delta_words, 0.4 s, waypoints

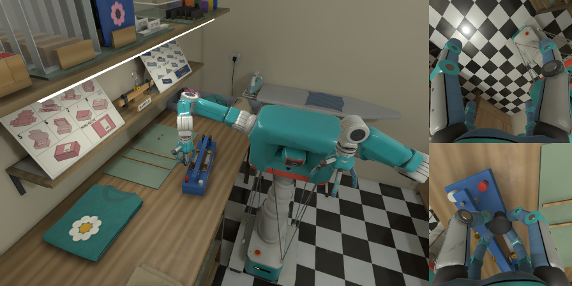R -113 794 953, -2 100 0, -27 -1 96, 27, tips 0 -21 122, 20 0 123, 0 20 123, -21 0 122. L 443 609 647, 0 100 -1, -95 0 31, 126, tips 0 73 123, 73 0 123, 0 -73 123, -73 0 123. Base. Camera 1773, 2 58 81, 100 -4 0

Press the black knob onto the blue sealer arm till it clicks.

R right 45 up 15 near 48 tipaway 0 close 15t500525485i464501474m500464473r535501476 L right 0 B500500500
